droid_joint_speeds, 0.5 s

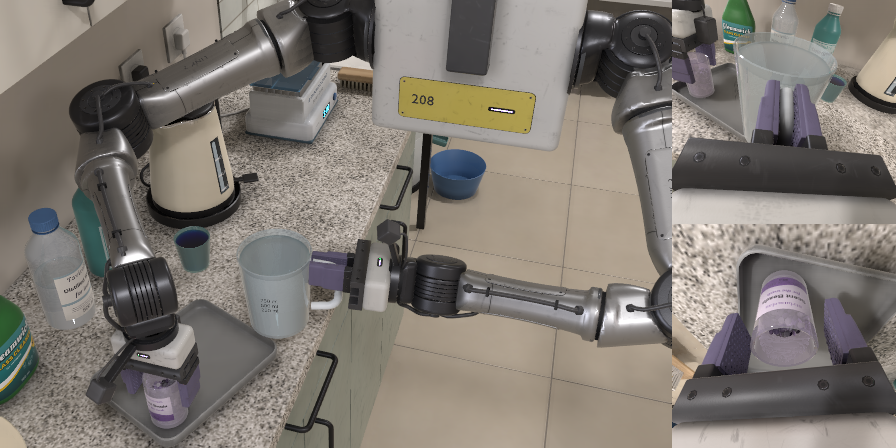R joints 71 49 -84 88 78 -81 40, 561 -314 67, -1 0 -100, 0 -100 0, 70. L joints 56 21 -95 113 116 15 118, 366 -152 153, 16 -98 6, -99 -16 0, 12. Torso joints 406. Base. Camera 1156 115 879, -76 -23 -61, -29 96 -1

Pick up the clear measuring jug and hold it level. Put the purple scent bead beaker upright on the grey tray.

[0.03, 0.02, 0.02, 0.03, 0.02, -0.05, 0.01, 0.25, 0.00, 0.00, 0.00, 0.00, 0.00, 0.00, 0.00, 1.00, 0.000, 0.000, 0.000, 0.000]
